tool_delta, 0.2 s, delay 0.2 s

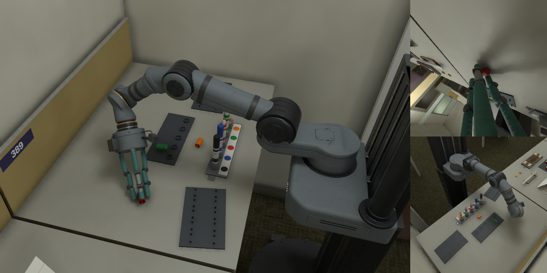R -168 927 774, 22 70 -67, -21 71 67, 34. Base. Camera 1705, 2 66 75, 100 -3 0

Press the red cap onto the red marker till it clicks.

R500503503500499499488
